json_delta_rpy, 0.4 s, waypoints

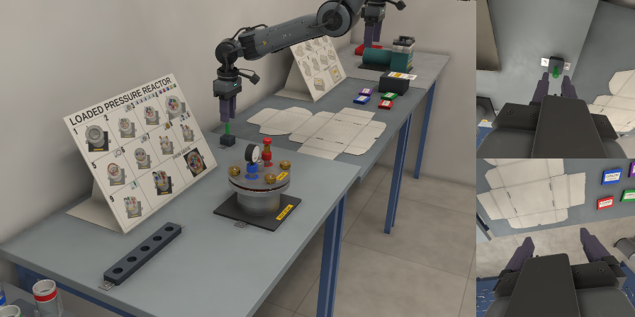R 200 -270 1099, 0 0 -100, 0 -100 0, 94. L 514 213 918, 0 0 -100, -2 -100 0, 28. Base. Camera -240 1576 1510, 42 -80 -43, -88 -47 1

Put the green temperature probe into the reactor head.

{"right": {"position": {"x": 0.1, "y": 0.2, "z": 0.2}}, "left": {"position": {"x": -1.1, "y": 0.1, "z": -36.0}}}
